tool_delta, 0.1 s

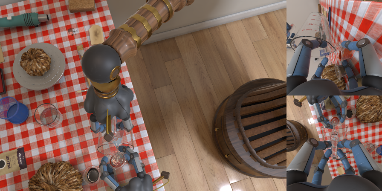R -75 768 158, 1 97 -22, -76 15 64, 27, tips 0 -24 177, 23 3 177, 3 23 177, -22 -2 177. L -72 913 50, -51 34 79, 73 66 19, 71, tips 0 45 179, 45 0 178, 0 -45 177, -48 -1 178. Camera 970, 2 96 29, 100 -2 0

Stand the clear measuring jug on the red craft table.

R497502501502502500485t502518489i479484487m484479487r521516487 L500500500500500500498t500498499i500500500m500500500r503502499
